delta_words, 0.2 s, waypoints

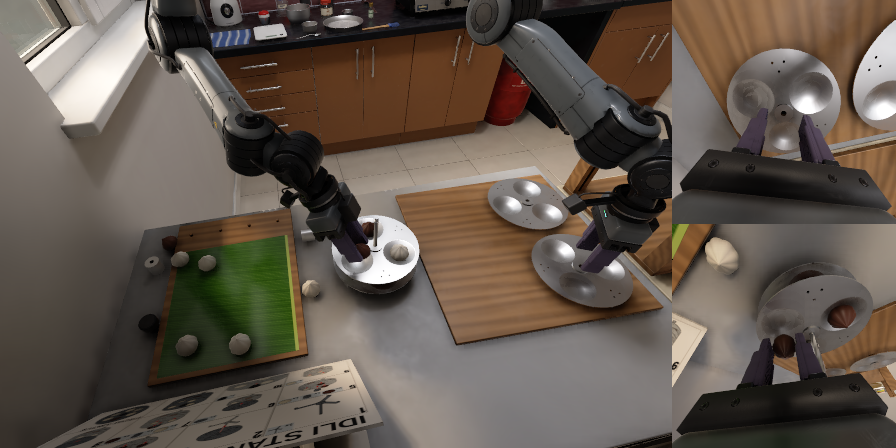R 13 482 380, 42 89 -14, 30 1 95, 32. L 462 525 377, 0 100 0, 31 0 95, 45. Base. Camera 587, -4 74 68, 100 5 0

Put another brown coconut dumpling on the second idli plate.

R right 3 away 3 ccw 1 close 1 L away 1 B500500500
